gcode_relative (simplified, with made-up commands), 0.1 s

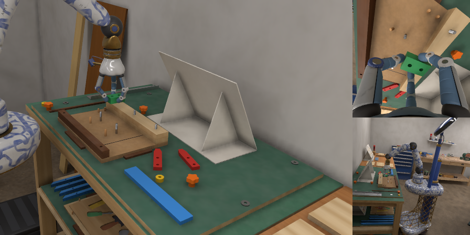R 482 -30 128, 1 -1 -100, 100 -9 1, 35, tips 0 -24 145, 23 13 146, -24 13 146. Base. Camera -122 -1117 593, 59 70 -39, 78 -62 8

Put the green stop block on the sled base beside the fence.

G91 G1 X0.0 Y0.0 Z0.0 A0.0 B0.0 C0.0 S20.5
M100 (index) -1.3 0.5 0.0
M100 (base) 0.1 1.6 0.0
